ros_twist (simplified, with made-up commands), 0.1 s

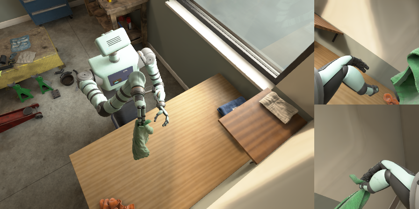R 590 -83 678, 71 -34 -62, 56 -26 79, 1, tips 11 28 105, 18 40 105, 3 42 107. L 508 68 311, 50 -86 -14, -87 -50 0, 50, tips 12 -8 104, 18 -70 106, 3 -71 105. Base. Camera 855 -188 1342, -40 27 -88, 51 86 3

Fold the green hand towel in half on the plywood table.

right_twist: {linear: {x: 0.000, y: 0.004, z: 0.001}, angular: {x: 0.00, y: 0.00, z: 0.00}}
right_gripper: {position: 0.000}
right_thumb: {thumb_x: 0.000, thumb_y: 0.000, thumb_z: 0.000}
right_index: {index_x: 0.000, index_y: 0.000, index_z: 0.000}
right_middle: {middle_x: 0.000, middle_y: 0.000, middle_z: 0.000}
left_twist: {linear: {x: 0.024, y: -0.084, z: 0.027}, angular: {x: -0.13, y: 0.01, z: 0.26}}
left_gripper: {position: 0.047}
left_thumb: {thumb_x: 0.000, thumb_y: -0.032, thumb_z: 0.000}
left_index: {index_x: 0.000, index_y: 0.022, index_z: 0.000}
left_middle: {middle_x: 0.000, middle_y: 0.021, middle_z: 0.000}
cmd_vel: {linear: {x: 0.000, y: 0.000}, angular: {z: 0.00}}
